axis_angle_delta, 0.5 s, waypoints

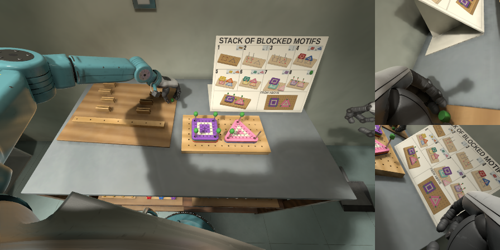R 556 -452 122, 8 9 -99, 71 69 12, 9, tips 18 30 107, 18 64 107, 7 43 74. L 623 209 26, 0 0 -100, -82 58 0, 24, tips 15 -27 124, 24 -66 125, 6 -67 125. Base. Head 14 55. Camera 159 17 520, 56 14 -82, 24 -97 0

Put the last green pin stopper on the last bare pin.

right position: 0.0 0.0 0.0; gripper: 0.9; thumb: 0.0 0.0 0.0; index: 0.0 0.0 0.0; middle: 0.0 0.0 0.0
left position: 0.0 0.0 0.0; gripper: 0.8; thumb: 0.0 -0.9 0.0; index: 0.0 0.7 0.0; middle: 0.0 1.0 0.0
base: 0.0 0.0 0.0
head: -0.1 0.0
